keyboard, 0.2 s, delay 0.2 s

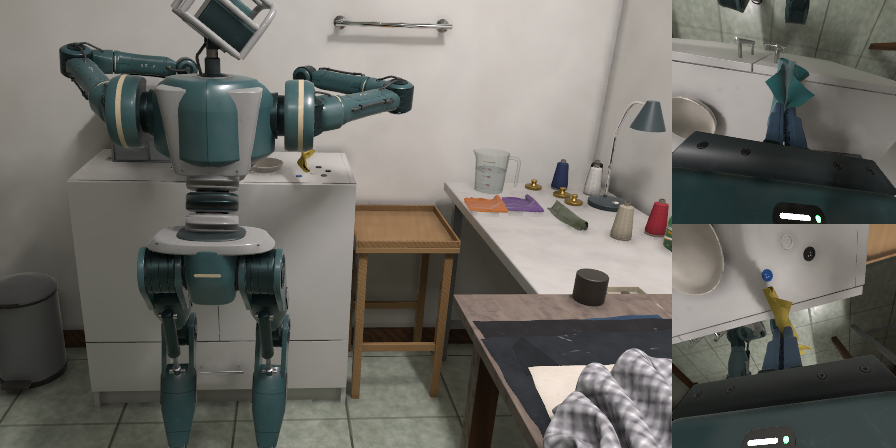R -83 441 1883, 0 100 0, 100 0 4, 2. L -437 429 1873, 0 100 0, -100 0 0, 4. Base. Camera 1416, 1 35 94, 100 -4 0

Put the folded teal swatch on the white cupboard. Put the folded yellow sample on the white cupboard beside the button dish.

R> a13 r2 w18 i1 e7 x2 L> a5 w4 l1 x2
